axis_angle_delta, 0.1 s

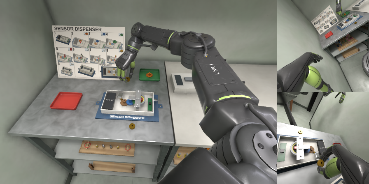R 550 -315 907, 1 0 -100, -17 98 0, 19, tips 15 29 124, 23 63 125, 7 63 125, -10 43 57, -22 41 52. L 268 414 1075, 0 0 -100, -85 53 0, 96, tips 15 12 123, 21 -106 124, 4 -106 125, -13 -107 122, -28 -104 102. Base. Head -36 45. Camera 88 -47 1341, 57 -41 -71, -59 -81 0

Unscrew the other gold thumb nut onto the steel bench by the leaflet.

right position: 1.6 0.4 0.2; rotation: 0.02 -0.01 -1.00 18.5; gripper: 0.4; thumb: 0.1 0.7 -0.2; index: -0.1 -0.4 -0.1; middle: 0.0 -0.3 -0.1; ring: 0.0 0.0 0.0; little: 0.0 0.0 0.0
left position: 0.0 0.0 0.0
base: 0.0 0.0 0.0
head: 0.1 0.0
